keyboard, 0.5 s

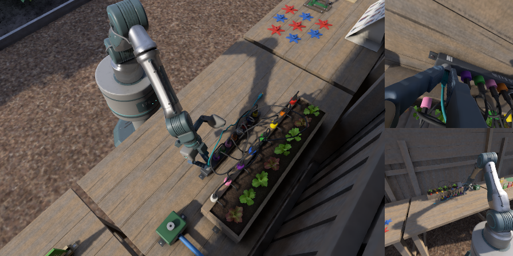R 51 925 386, 41 89 -19, 55 -7 84, 12. Base. Camera 987, -1 86 51, 100 1 0

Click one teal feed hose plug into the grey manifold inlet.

> z15
